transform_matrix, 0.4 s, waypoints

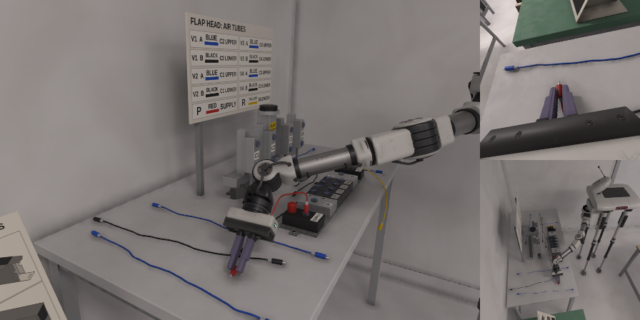R 681 674 877, -7 72 -69, 100 9 0, 11. Base. Camera 342 1201 1300, 51 -81 -28, -85 -53 1
matrix: -0.057 0.996 -0.065 0.681 0.688 0.086 0.720 0.674 0.723 -0.004 -0.690 0.877; gripper: 0.011
base: 0.000 0.000 0.000

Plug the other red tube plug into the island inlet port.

matrix: -0.017 1.000 -0.021 0.678 0.712 0.027 0.702 0.669 0.702 -0.003 -0.712 0.941; gripper: 0.000
